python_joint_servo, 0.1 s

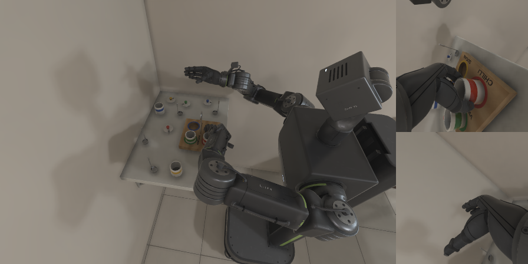R joints 35 53 -9 142 18 -72 141, 506 -241 382, 80 60 9, 60 -80 -3, 81, tips 13 -10 103, 18 89 104, 3 90 105, -11 90 102, -24 88 86. L joints 102 -1 -114 102 54 -31 26, 417 -191 62, 40 -6 -91, 9 100 -2, 48, tips 12 -11 104, 18 -71 105, 4 -71 105, -11 -65 102, -23 -67 92. Torso joints 698. Camera 387 398 804, 9 -64 -77, -99 -15 1
right.servo_j([0.609, 0.934, -0.153, 2.481, 0.306, -1.264, 2.460])
right.gripper.move(0.081)
right.move_thumb(0.013, -0.010, 0.103)
right.move_index(0.018, 0.089, 0.104)
right.move_middle(0.003, 0.090, 0.105)
right.move_ring(-0.011, 0.090, 0.102)
right.move_little(-0.024, 0.088, 0.086)
left.servo_j([1.788, -0.011, -1.997, 1.781, 0.950, -0.543, 0.458])
left.gripper.move(0.048)
left.move_thumb(0.012, -0.011, 0.104)
left.move_index(0.018, -0.071, 0.105)
left.move_middle(0.004, -0.071, 0.105)
left.move_ring(-0.011, -0.065, 0.102)
left.move_little(-0.023, -0.067, 0.092)
torso.move(0.698)

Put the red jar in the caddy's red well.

left.servo_j([1.770, -0.011, -2.000, 1.778, 0.928, -0.547, 0.465])
left.gripper.move(0.033)
left.move_thumb(0.014, -0.026, 0.102)
left.move_index(0.018, -0.061, 0.105)
left.move_middle(0.004, -0.067, 0.105)
left.move_ring(-0.011, -0.064, 0.102)
